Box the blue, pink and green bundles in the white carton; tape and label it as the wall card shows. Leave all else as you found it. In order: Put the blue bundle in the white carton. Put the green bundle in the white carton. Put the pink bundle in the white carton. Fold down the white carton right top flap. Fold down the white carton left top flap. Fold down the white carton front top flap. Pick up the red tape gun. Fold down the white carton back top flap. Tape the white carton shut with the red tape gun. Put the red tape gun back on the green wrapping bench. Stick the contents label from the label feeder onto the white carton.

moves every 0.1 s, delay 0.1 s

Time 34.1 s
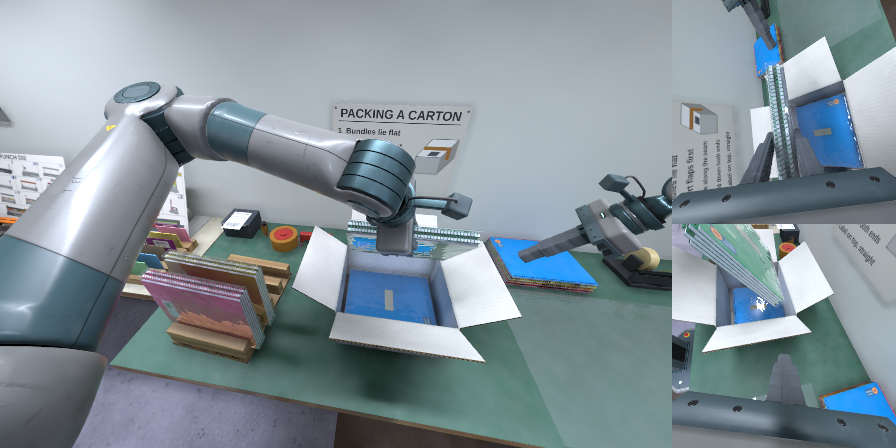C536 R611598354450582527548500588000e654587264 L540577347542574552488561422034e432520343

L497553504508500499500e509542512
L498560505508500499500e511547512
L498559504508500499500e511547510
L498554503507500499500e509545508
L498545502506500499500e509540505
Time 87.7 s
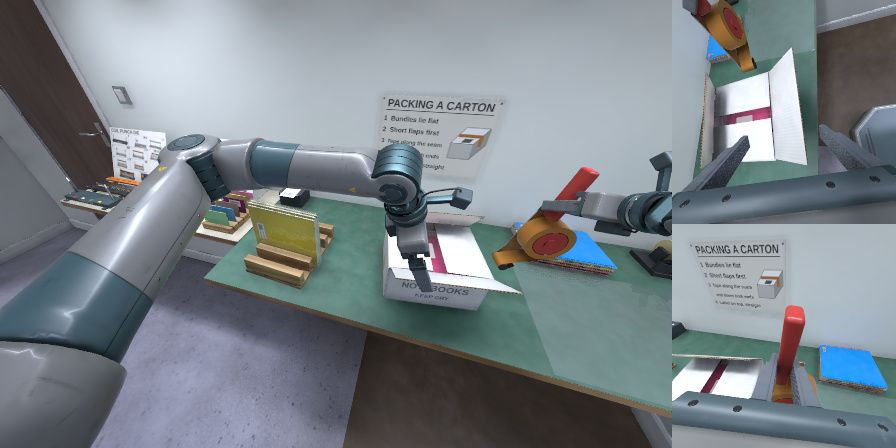C536 R634577378505549587598514486022e666544241 L550596349541588523490530405128e439539348

R513533527 L506525532503501498500
R509523519500501500500 L505504538504501497500e497507500
R504512510e497502514 L505487542504501496500
R501503503 L506477549504501495500
L507475551504501495500
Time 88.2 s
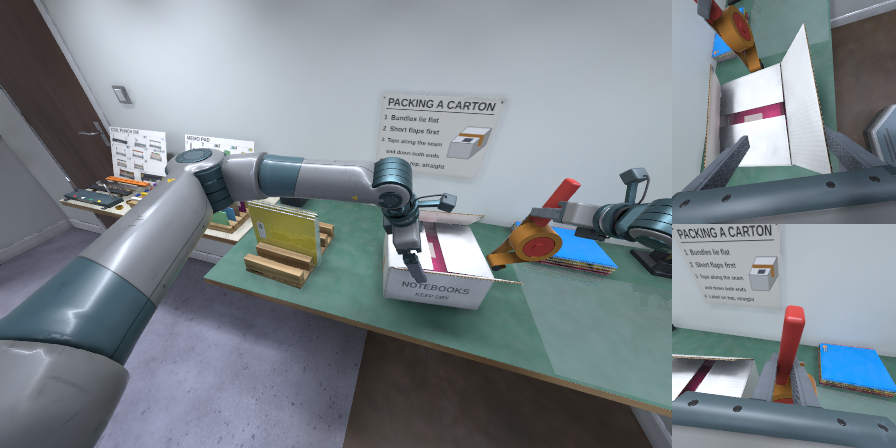C536 R638587387506549587598514485022e664546249 L553601362544586526489533406128e438545348

L507480554504501495500
L507488554504501495500
L508497554504501496500
L507506554504501496500
L507513552503501497500
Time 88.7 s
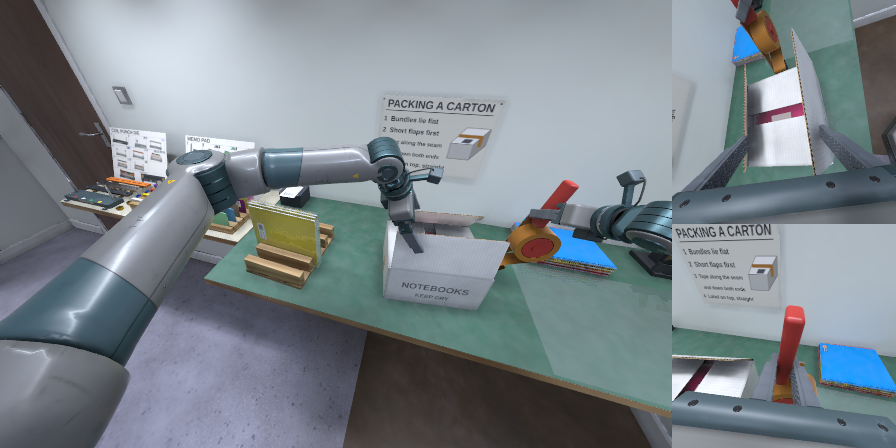C536 R638588387506549587598514485022e664546249 L556597383549583528489537408128e438546349

L506518547501501497500
L504526535495500498500
L502534521489500498500
L500539508483500500500
L498541498478500501500
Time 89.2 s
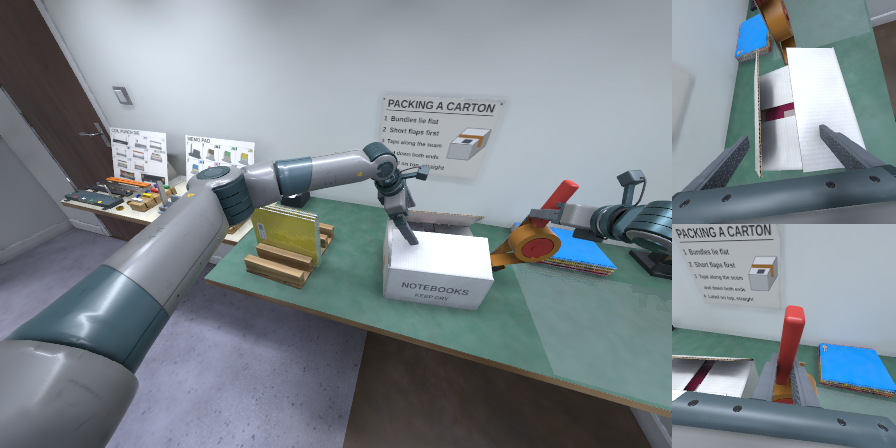C536 R638588387506549587598514485022e664546249 L558606397552583522489531406127e444554349

L498542491475500502500
L497539488475500503500
L498531489481500502500
hold
hold
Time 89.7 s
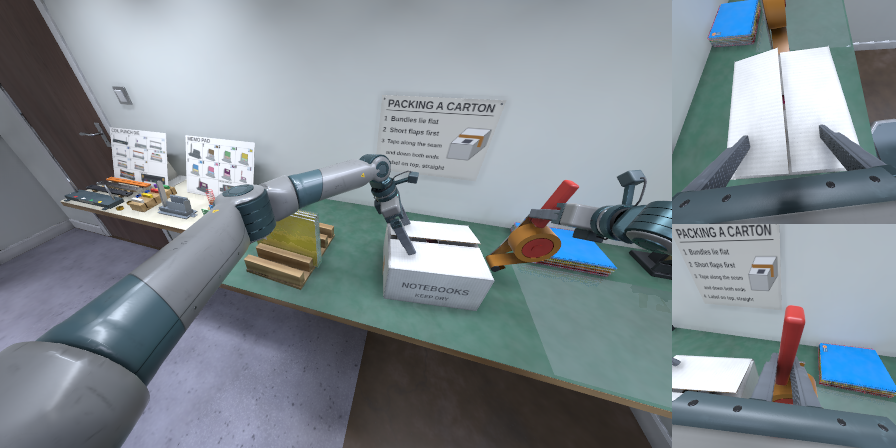C536 R638588387506549587598514485022e664546249 L557619396550586497489503401127e453563348

hold
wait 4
R500497499
hold
hold
hold
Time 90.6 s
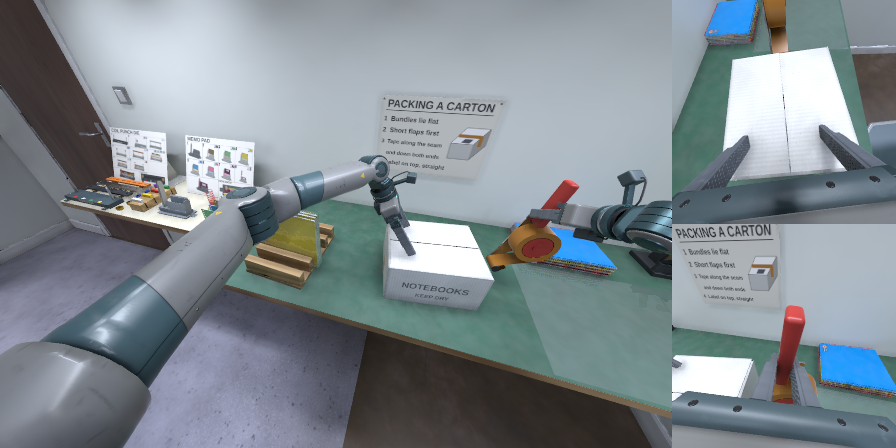C536 R639588387506549587598514485022e664546249 L557619396551586495489501401127e455564347

R499497499
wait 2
R488497501
R478498502
R470498504
R468499504
R472500503
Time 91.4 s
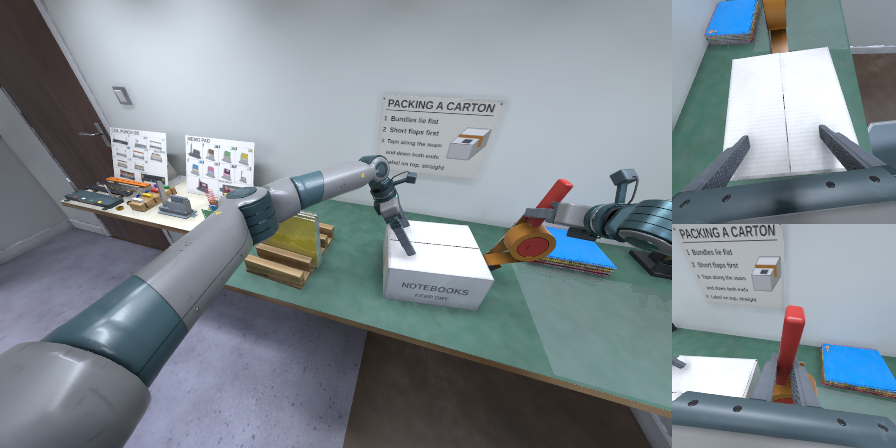C536 R634588388506549587598514485022e664546251 L557619396551586495489501401127e455564348

R476501502e495498516
R484501501
hold
hold
hold
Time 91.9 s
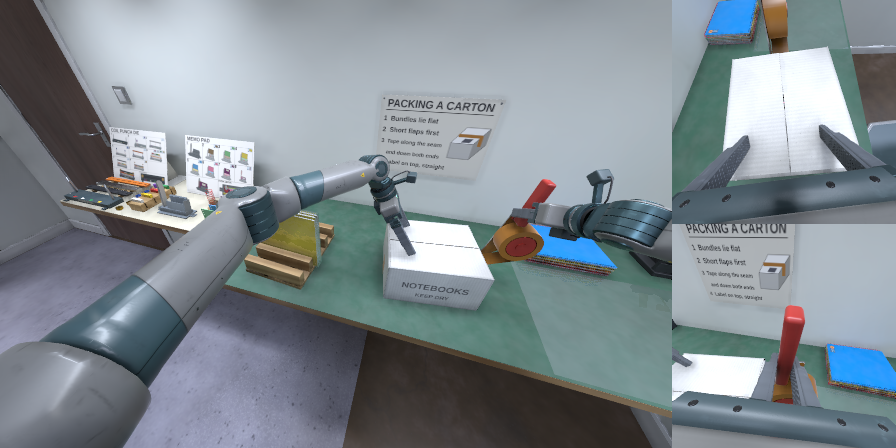C536 R627589389508549587598511485022e662546256 L557619396551586495489501401127e455563347

hold
hold
R495489499
R495480499
R495471500
R496468499
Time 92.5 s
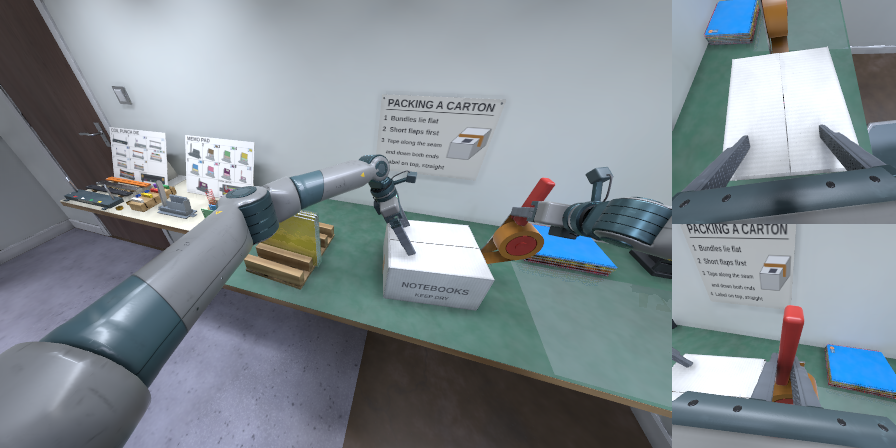C536 R627587389508550586598511485022e662545256 L557619396551586495489501401127e455563347

R498469500
R499471499501499503500
R496475500501499501500
R492479500500499497500
R488482501499500494500e495489512
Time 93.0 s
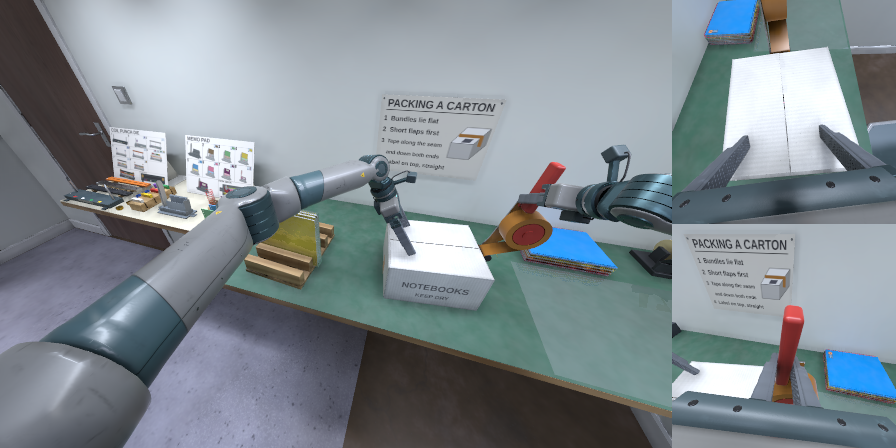C536 R627577389508550586598511485022e662541255 L557619396551586495489501401127e455563347

R484484501499500491500e493486516
R483485501499500490500
R483487501499500489500 L499506495
R483487502499500490500
R481489502498500490500
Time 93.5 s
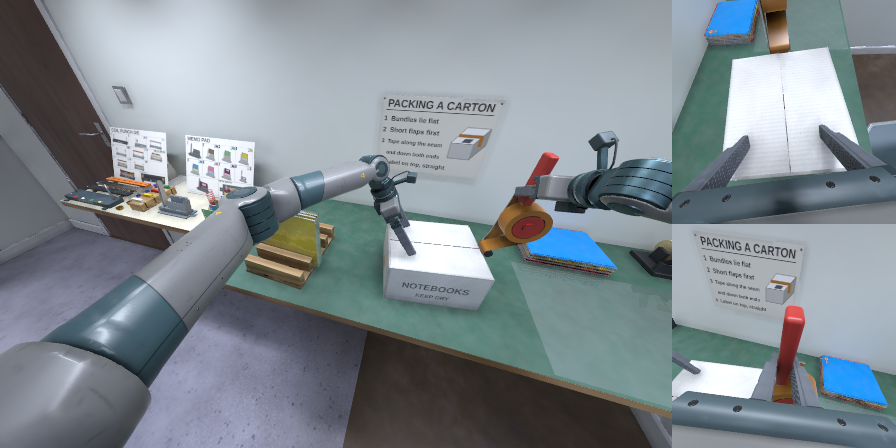C536 R622572389513550586599501485022e660537260 L558619396551586495489501401127e455564347

R480490502498500491500
R480491502499500491500
R480493502499500491500
R479495502499500492500
R479496502499500493500e488491521
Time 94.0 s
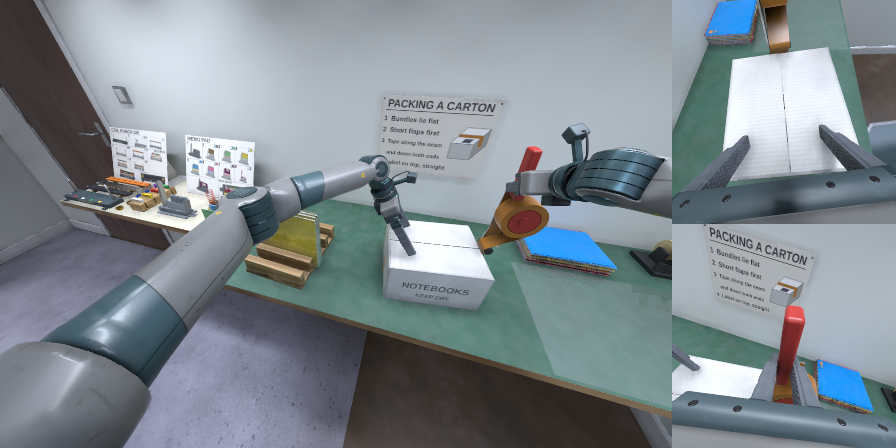C536 R615569391519550585598489485022e656533267 L558619396551586495489501401127e455564347

R479498502499500493500e487492522
R480500502499500494500e488492520
R482502502499500494500e488495520
R484504502500500495500e490497517
R486506501500499495500
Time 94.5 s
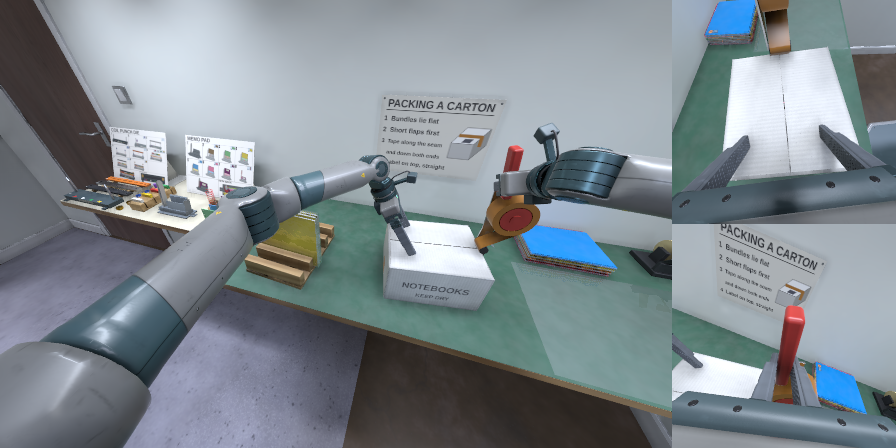C536 R608569392523549584597480485022e652530274 L558619396551586495489501401127e455563347

hold
hold
R497500499499500499500
hold
hold
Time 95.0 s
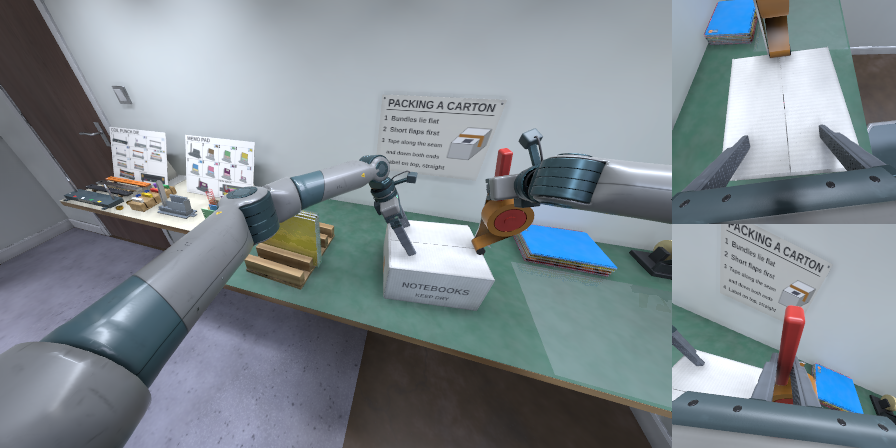C536 R605570392525548584596476486022e650530277 L558619396551586495489500401127e456563347

hold
R499501499
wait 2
R490502500500500499500
R482502502
R472502503499500498500
R467503505499500498500e479493528 L497503495
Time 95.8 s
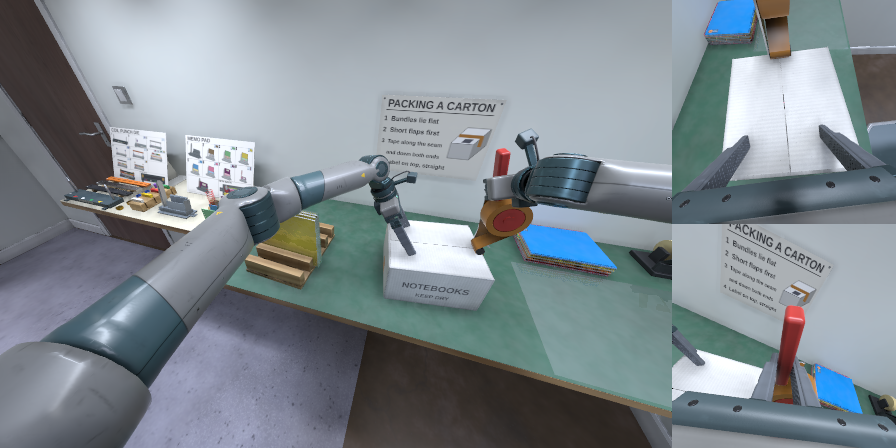C536 R604571392525548584596475486022e649529279 L558619396551586495489500401127e456564348

R462503506499500498500 L483490497
R459503506500500497500 L466475499
R456503506499500497500 L449461501500498501500
R453503506499500497500 L440453500500495502500
R452504507499500497500e466494536 L436456497499493502500
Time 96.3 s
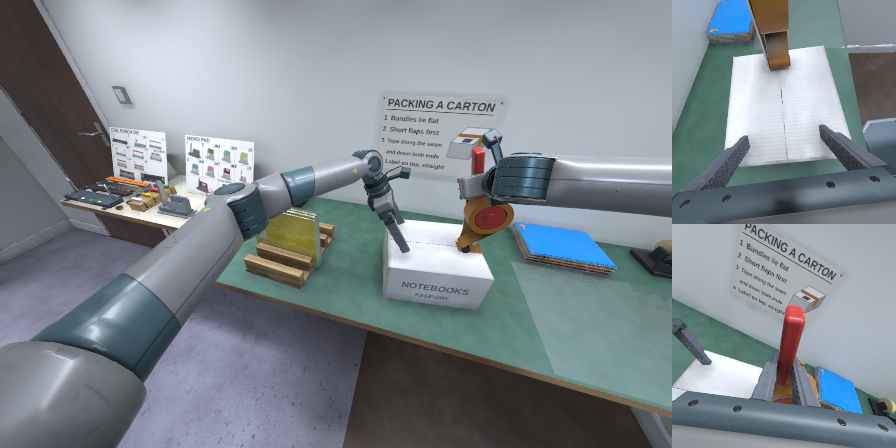C536 R590571394528547584594470485022e640526290 L550614396550586495489501401128e448561348

R453504507499500497500e463494536 L434458494499491502500
R454504507499500496500e461494535 L432461493499490502500
R454505506499500495500e458496535 L431461492499489503500
R454507506499500493500e456496534 L431462492499488503500
R454508506499500492500 L431461492499488503500
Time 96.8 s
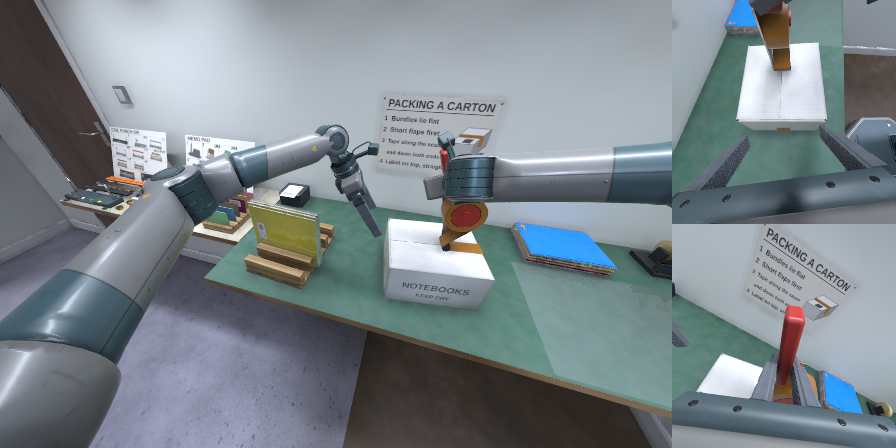C536 R574571397531546583592463486022e627523303 L526598394548588501501500400128e423552347

R454509506498499492500 L431462492499488503500
R454509507498499493500 L432461492499489503500
R455509507498499493500 L432462492498489503500
R455509507499500493500e451503526 L432462493498489503500
R455509506499500493500e449502524 L432462493499489503500
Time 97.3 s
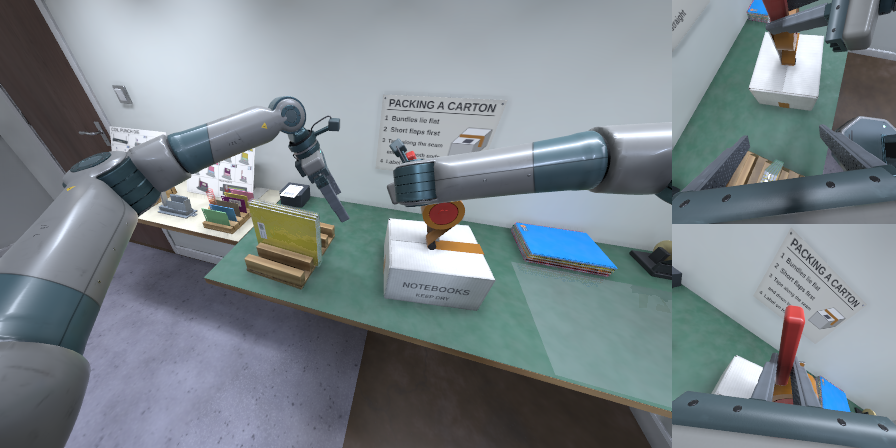C536 R557573400537543582586451487022e609521315 L500584392545589507517500401128e402544340

R455510506499500493500 L432462492499489503500
R456511506498500492500 L432461492499489502500
R456512506498500492500 L432462492499488502500
R457513506498500492500 L432462493499488503500e464483473
R457514505498499492500 L433462492499488503500e467483473
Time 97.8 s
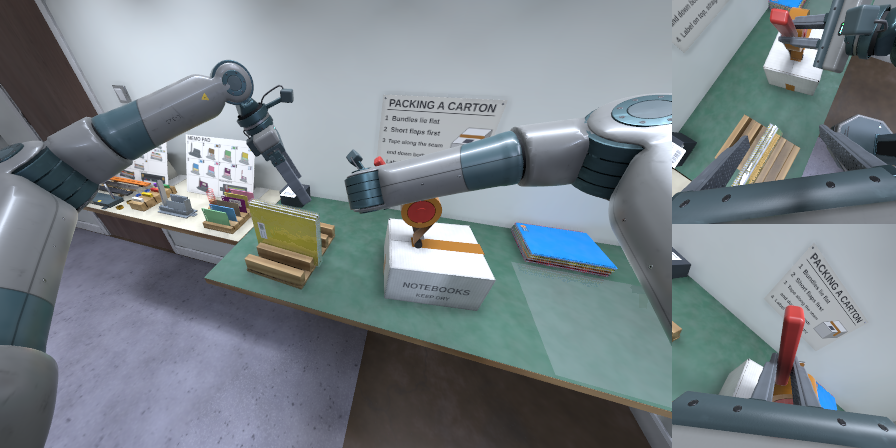C536 R541576402544539581578438488022e588521323 L474570389541590513531499405128e385537330

R458515505498499492500 L433462492499489503500e470482473
R458515505498499492500 L433462492499489503500
R457515505498500492500 L433462492499488503500
R457515506498500492500 L436464492499489503500
R458513505499500492500 L453473494
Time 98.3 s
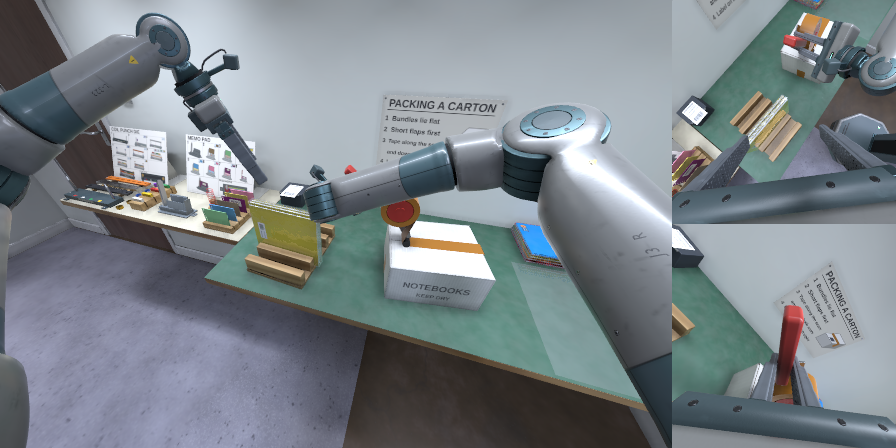C536 R525581404550533580567426490023e567525327 L448555386535592518546500411128e372531319

R461511505499500494500 L473483496500495502500
R467507504499499497500
R473504504
R481505502500499501500
R489509500 L501499498
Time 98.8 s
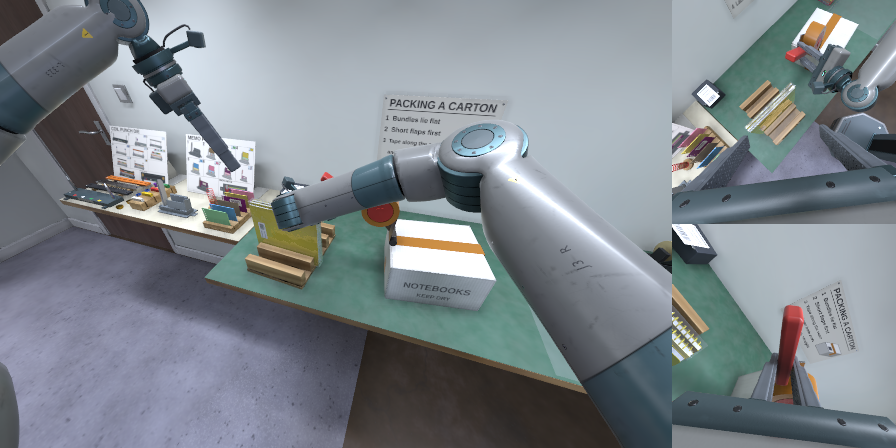C536 R512584406553529579558419491023e550530328 L436549385532593520552500415128e369529314

R502508498
R510506497
R512502497
hold
hold
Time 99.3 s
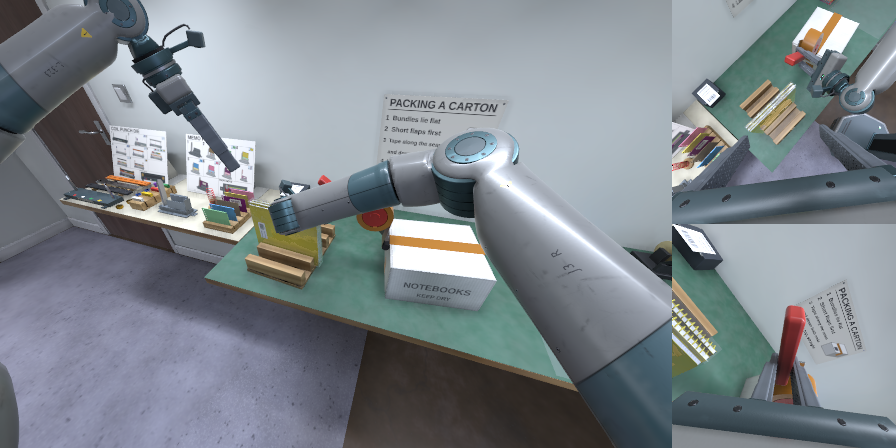C536 R510588406551531580561422491022e550532328 L436549384532593520552500415128e369529314

hold
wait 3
R505497498
L503498498
L504498498
hold
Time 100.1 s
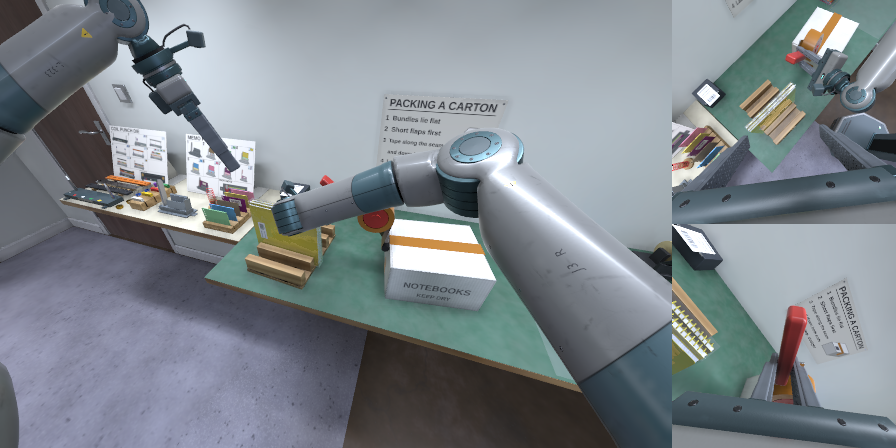C536 R511588406551531580562422491023e551532328 L436549385532593520552500415128e369529314

hold
hold
hold
R505505498
R505512498
R505519498
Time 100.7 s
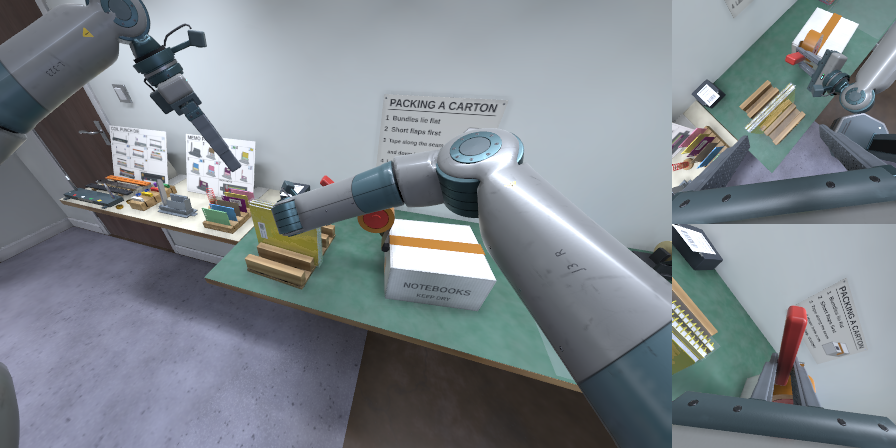C536 R511589406551531580562422491023e551532328 L437549384532593520552500415128e369528314

R505522499
R506523499
R507521498499501497500
R512510497500501501500
R518498496501501505500 L502498498
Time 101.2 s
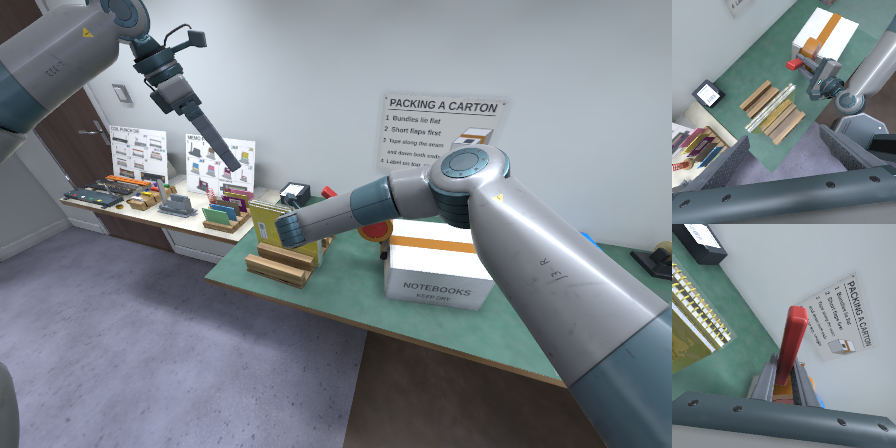C536 R511598406551532580562422491023e550538329 L437549384532593520552500415128e369528314

R523487495502501509500e528489500
R525483495502501510500e532486499
R521486496501501507500e523490499
R514490497e512494499
Re501499500
